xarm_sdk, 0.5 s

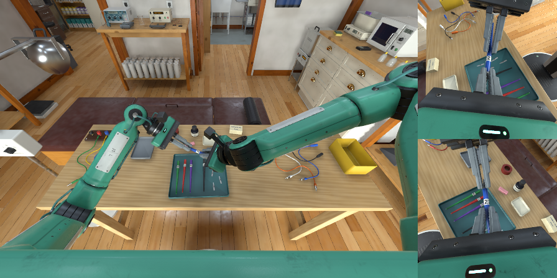R 486 18 179, 49 54 -68, 86 -40 31, 8. L 515 82 182, -15 -77 -62, -85 42 -32, 6. Camera 134 0 659, 66 0 -75, 0 -100 0
right.set_servo_cartesian([485.6, 17.8, 178.9, 155.6, -41.6, 82.2])
right.set_gripper_position(66)
left.set_servo_cartesian([515.2, 81.9, 182.3, -153.1, -45.9, -136.1])
left.set_gripper_position(44)

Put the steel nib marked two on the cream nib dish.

right.set_servo_cartesian([485.1, 16.8, 178.8, 155.7, -41.5, 82.0])
right.set_gripper_position(1)
left.set_servo_cartesian([526.2, 106.5, 183.4, -153.3, -45.7, -135.8])
left.set_gripper_position(0)
